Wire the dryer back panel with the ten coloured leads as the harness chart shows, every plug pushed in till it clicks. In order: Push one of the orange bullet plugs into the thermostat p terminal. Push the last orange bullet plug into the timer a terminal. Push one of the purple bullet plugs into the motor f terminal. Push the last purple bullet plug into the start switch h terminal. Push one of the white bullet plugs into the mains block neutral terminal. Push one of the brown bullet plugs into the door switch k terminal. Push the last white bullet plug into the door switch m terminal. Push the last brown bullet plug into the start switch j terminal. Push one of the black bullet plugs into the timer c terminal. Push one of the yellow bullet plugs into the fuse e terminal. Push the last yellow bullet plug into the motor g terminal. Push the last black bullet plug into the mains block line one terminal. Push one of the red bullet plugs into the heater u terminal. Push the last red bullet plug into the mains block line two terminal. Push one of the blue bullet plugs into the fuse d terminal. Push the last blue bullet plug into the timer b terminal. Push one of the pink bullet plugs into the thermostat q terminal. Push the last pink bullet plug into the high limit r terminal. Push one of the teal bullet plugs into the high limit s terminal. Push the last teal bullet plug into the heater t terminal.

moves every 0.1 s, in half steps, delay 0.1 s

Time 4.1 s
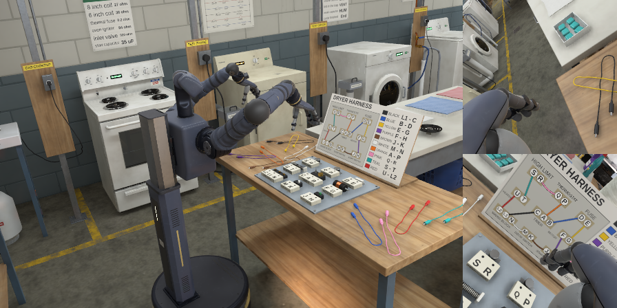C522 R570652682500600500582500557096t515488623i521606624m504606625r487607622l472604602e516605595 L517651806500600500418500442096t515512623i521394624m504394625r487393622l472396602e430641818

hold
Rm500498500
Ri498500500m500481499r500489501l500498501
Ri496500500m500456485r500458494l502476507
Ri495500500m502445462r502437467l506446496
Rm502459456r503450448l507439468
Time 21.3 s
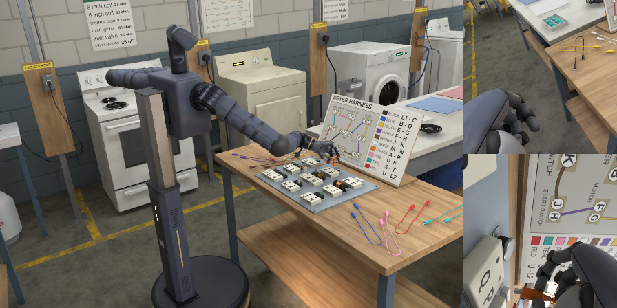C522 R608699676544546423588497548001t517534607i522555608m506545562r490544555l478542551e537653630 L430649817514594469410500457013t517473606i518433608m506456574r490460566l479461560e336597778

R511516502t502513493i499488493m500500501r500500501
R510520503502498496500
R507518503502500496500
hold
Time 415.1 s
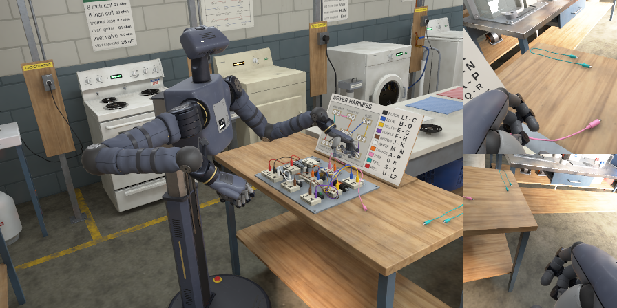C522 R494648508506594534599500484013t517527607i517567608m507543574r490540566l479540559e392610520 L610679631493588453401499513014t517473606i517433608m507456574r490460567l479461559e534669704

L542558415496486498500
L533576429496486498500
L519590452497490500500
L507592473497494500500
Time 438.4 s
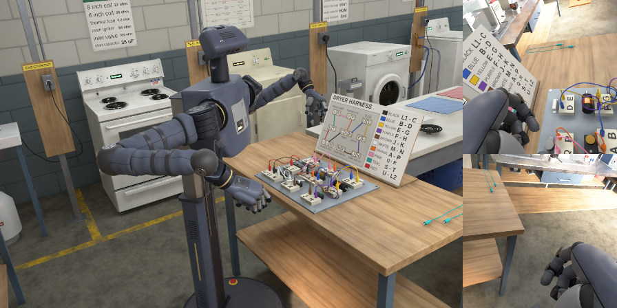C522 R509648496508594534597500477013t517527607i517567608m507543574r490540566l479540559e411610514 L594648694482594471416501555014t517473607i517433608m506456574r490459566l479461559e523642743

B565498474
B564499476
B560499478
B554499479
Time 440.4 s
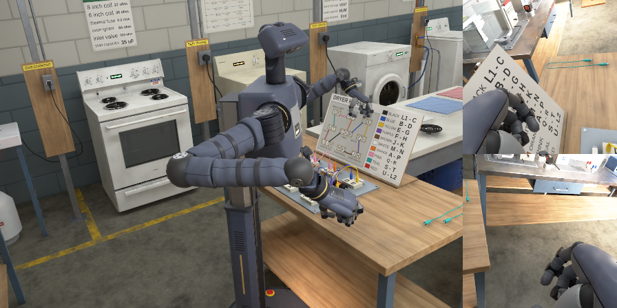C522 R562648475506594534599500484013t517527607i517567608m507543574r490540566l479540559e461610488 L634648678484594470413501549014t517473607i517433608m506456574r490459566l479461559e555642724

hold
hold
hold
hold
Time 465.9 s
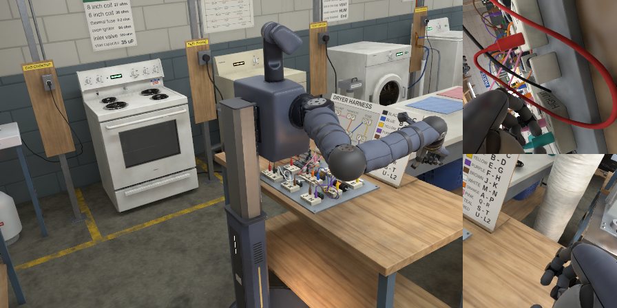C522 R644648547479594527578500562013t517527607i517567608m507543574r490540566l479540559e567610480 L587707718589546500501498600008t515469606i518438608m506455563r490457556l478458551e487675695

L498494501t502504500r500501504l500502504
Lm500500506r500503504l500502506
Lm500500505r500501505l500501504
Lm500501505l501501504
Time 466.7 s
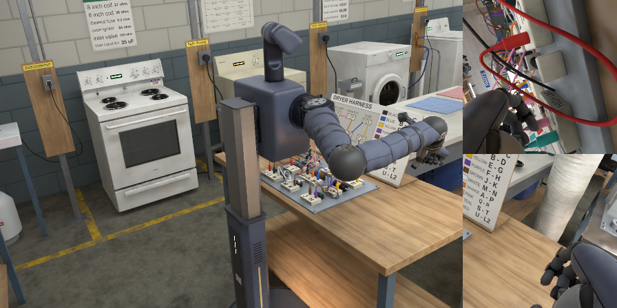C522 R644648547479594527578500562013t517527607i517567608m507543574r490540566l479540559e567610480 L586704719589546500501498600014t517474606i517432607m506457574r490460566l479461559e485674695

L464432504500488510500
L454420504500474520500
L457428506496464525500
L467444509493460527500
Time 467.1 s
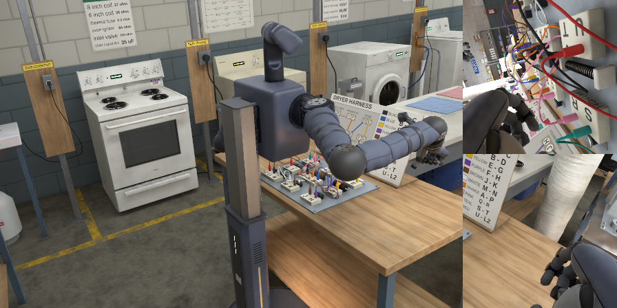C522 R644648547479594527578500562013t517527607i517567608m507543574r490540566l479540559e567610480 L577689720581557514484498599014t517474606i517432607m506457574r490460566l479461559e473669694

L471456511491458529500
L474460512489458530500
L475460513487458529500
L475462513485458528500
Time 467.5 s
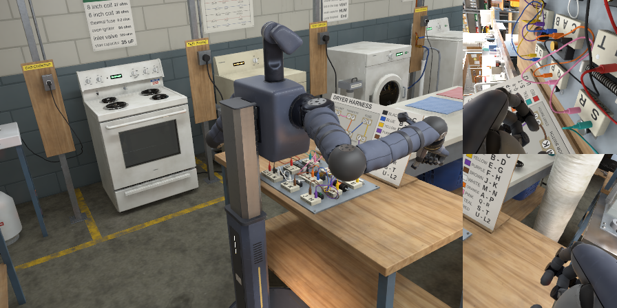C522 R644648547479594527578500562013t517527607i517567608m507543574r490540566l479540559e567610480 L570680723559575531454499589014t517474606i517432607m506457574r490460566l479461559e467663697

L475464513483458527500
L477462512480458524500
L478464514479458522500
L478466514476458522500
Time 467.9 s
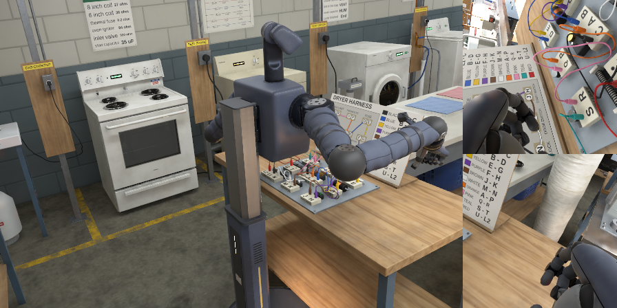C522 R644648547479594527578500562013t517527607i517567608m507543574r490540566l479540559e567610480 L564673726533588534429499570014t517474606i517432607m506457574r490460566l479461559e466659703

L478466514475458520500
L476466515474458519500
L476466518472458515500
L476466518471458514500
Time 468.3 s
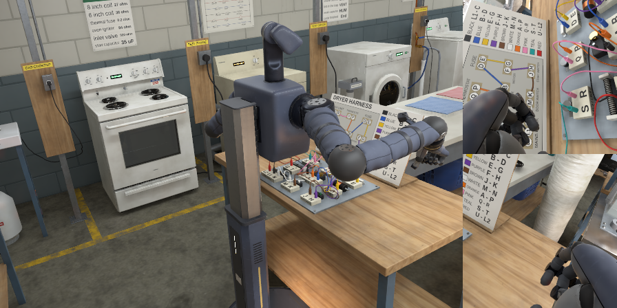C522 R644648547479594527578500562013t517527607i517567608m507543574r490540566l479540559e567610480 L558666729511597522411499545014t517474606i517432607m506457574r490460566l479461559e467655709

L474468516471458511500
L474468516470460509500
L473468517469460508500
L472466520469458505500
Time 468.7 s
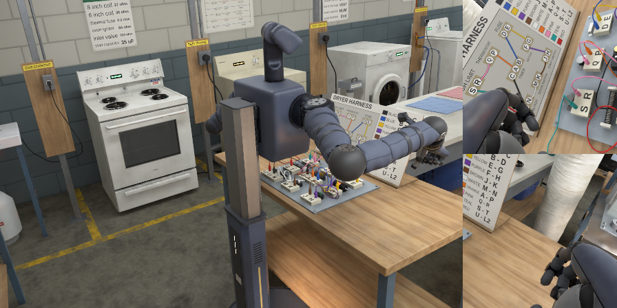C522 R644648547479594527578500562013t517527607i517567608m507543574r490540566l479540559e567610480 L551659732500600500401500515014t517474606i517432607m506457574r490460566l479461559e467652711

L471468518470458502500
L473470517468460501500
L473472517470462497500
L474474516475464496500
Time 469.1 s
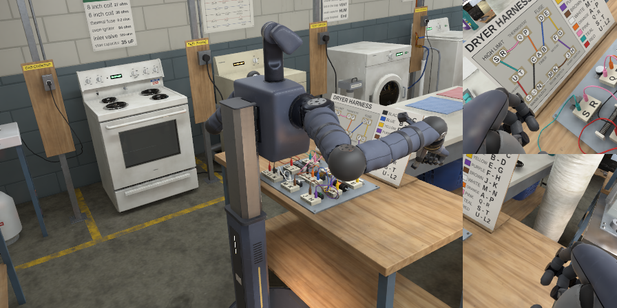C522 R644648547479594527578500562013t517527607i517567608m507543574r490540566l479540559e567610480 L545651735504597478401500484014t517474606i517432607m506457574r490460566l479461559e467653710

L480480510480472497500
L486484508485480496500
L491492504492490499500
hold
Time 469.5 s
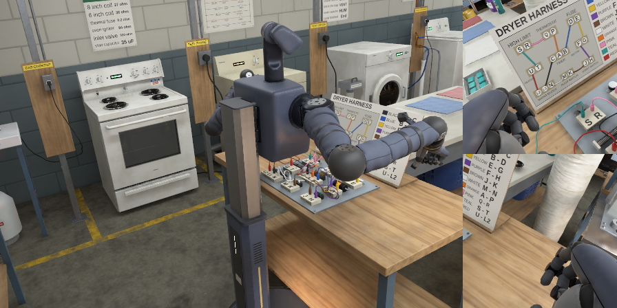C522 R644648547479594527578500562013t517527607i517567608m507543574r490540566l479540559e567610480 L542648736511594467405500468014t517474606i517432607m506457574r490460566l479461559e467654709

L500500500500500500500
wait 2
B500500495
B500500486
B500500474
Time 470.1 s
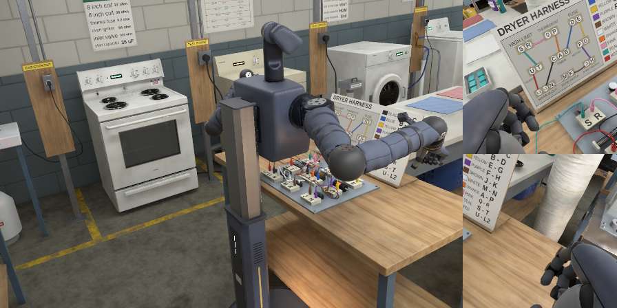C522 R644648546479594527579500561013t517527607i517567608m507543574r490540566l479540559e565610479 L543648736511594467405500469014t517474606i517432607m506457574r490460566l479461559e469654710

R500500497 L503500498 B500500464
B500500455
R499500498 B500500447
R499500498 B500500440
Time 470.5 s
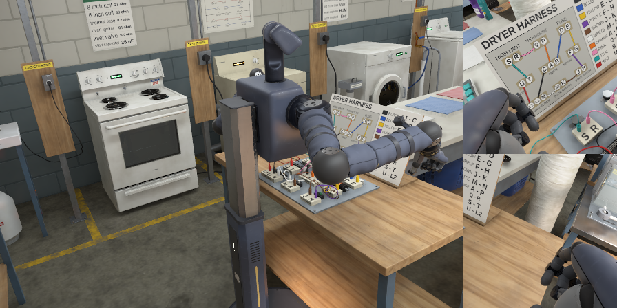C522 R636648532482594530586500552013t517527607i517567608m507543574r490540566l479540559e548610475 L559648733507594466402500480014t517474606i517432607m506457574r490460566l479461559e483654716

L500500500 B500500433
R499500498 B500500428
L502500499 B500500424
B500500422
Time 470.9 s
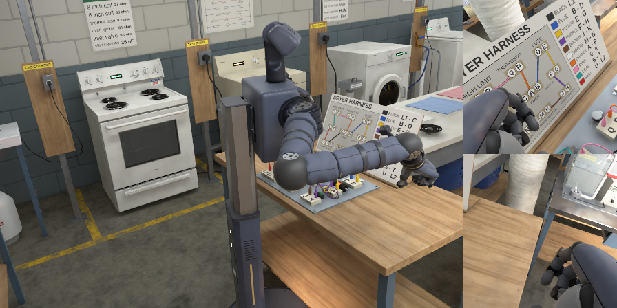C522 R618648510489594533594500533013t517527607i517567608m507543574r490540566l479540559e519610473 L585648722499594466400500501014t517474606i517432607m506457574r490460566l479461559e508654722

B500500421
B500500422
B500500424
B500500427
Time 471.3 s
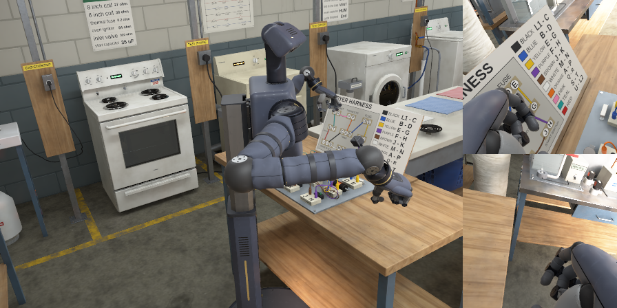C522 R593648489497594535600500509013t517527607i517567608m507543574r490540566l479540559e488610477 L612648704491594467403500525014t517474606i517432607m506457574r490460566l479461559e537654722

B500500431
B500500437
B500500444
L500500503 B500500452
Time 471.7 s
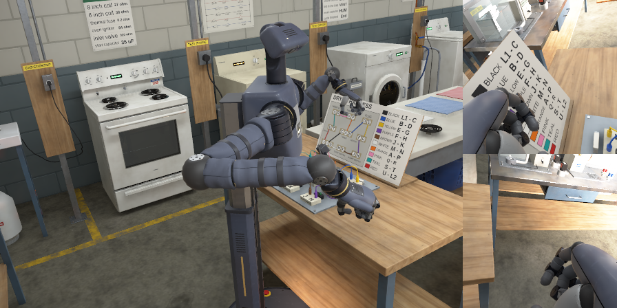C522 R569648478504594534599500489013t517527607i517567608m507543574r490540566l479540559e464610486 L630648684485594469410500544014t517474606i517432607m506457574r490460566l479461559e560654717

R501500502 B500500461
B500500471
L498500501 B500500481
R501500502
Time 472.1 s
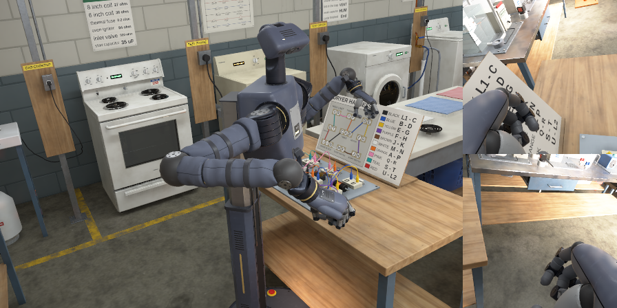C522 R554648473508594534598500478013t517527607i517567608m507543574r490540566l479540559e454610492 L639648672481594471416500554014t517474606i517432607m506457574r490460566l479461559e570654713

R503500500 L500500503 B496500499
B486500501
B474500500
R491496504 B463500500
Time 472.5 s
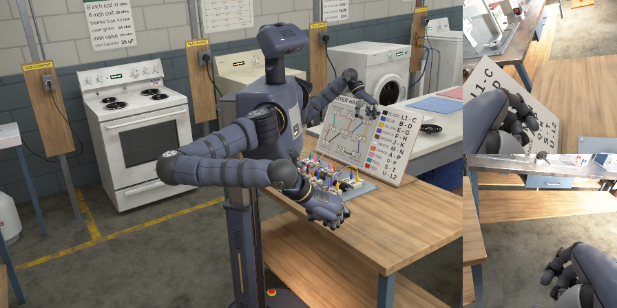C522 R553649474508594534597500477013t517527607i517567608m507543574r490540566l479540559e451609493 L638648672481594471416499554014t517474606i517432607m506457574r490460566l479461559e568654714

B454500500
B446500500
B441500500
B437500500
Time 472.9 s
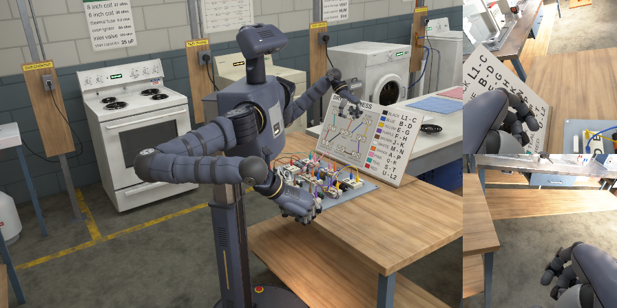C522 R531648483508594534597500477013t517527607i517567608m507543574r490540566l479540559e427609503 L616648681481594471416500555014t517474606i517432607m506457574r490460566l479461559e544654724

B435500500
B436500500
B439500500
B444500500
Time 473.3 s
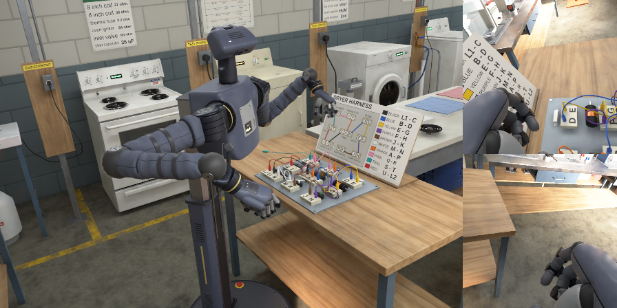C522 R504648494508594534597500477013t517527607i517567608m507543574r490540566l479540559e402609514 L590648692481594471416500554014t517474606i517432607m506457574r490460566l479461559e518654735

B451500500
B460500500
B470500500
B481500500
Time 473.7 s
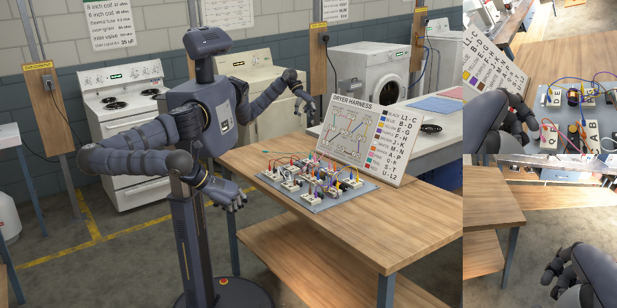C522 R486648502508594533597499477013t517527607i517567608m507543574r490540566l479540559e385609522 L571648700482594471416500554014t517474606i517432607m506457574r490460566l479461559e502654742

B492500501
B499500504
B501500510
B500500518
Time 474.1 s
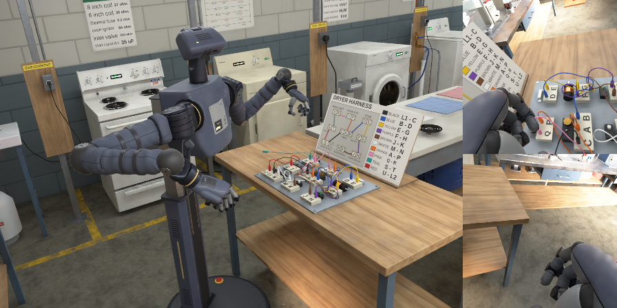C522 R484648504508594534598500478013t517527607i517567608m507543574r490540566l479540559e384609522 L568648702482594471416500554014t517474606i517432607m506457574r490460566l479461559e498654744

B500500527
B500500534
R501500502 L497500502 B500500540
B500500546
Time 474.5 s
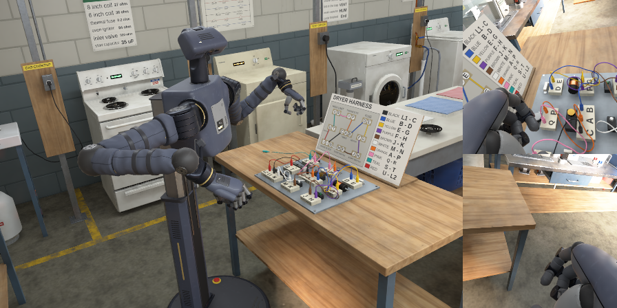C522 R495648507505594534599500486013t517527607i517567608m507543574r490540566l479540559e396609515 L561648712484594470411500546014t517474606i517432607m506457574r490460566l479461559e487654748

R503500500 B500500553
B500500559
B500500564
B500500568
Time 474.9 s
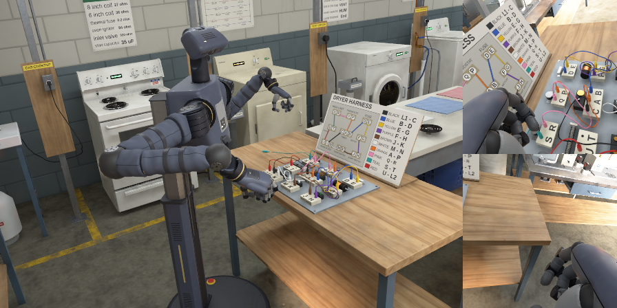C522 R516648516499594535600500503013t517527607i517567608m507543574r490540566l479540559e418609507 L547648729489594467405500531014t517474606i517432607m506457574r490460566l479461559e467654752

R501500502 L500500503 B500500572
B500500576
L500500500 B500500578
R500500500 B500500580
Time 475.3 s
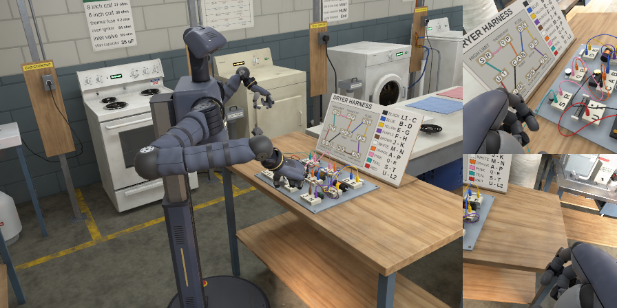C522 R541648533491594534597500526013t517527607i517567608m507543574r490540566l479540559e448609503 L523648748497594466400500509014t517474606i517432607m506457574r490460566l479461559e439654752

B500500582
B500500583
B500500583
B500500582
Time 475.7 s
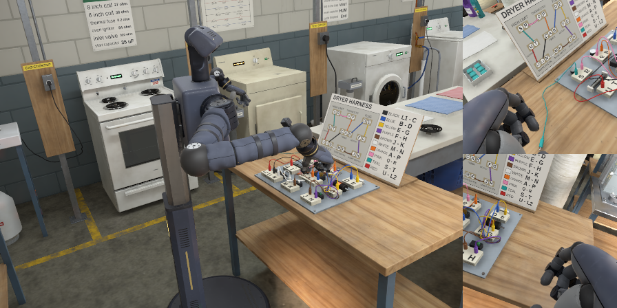C522 R563648559483594530587500549013t517527607i517567608m507543574r490540566l479540559e481609505 L492648762506594466401500484014t517474606i517432607m506457574r490460566l479461559e410654745

B500500581
B500500579
B500500576
B500500572
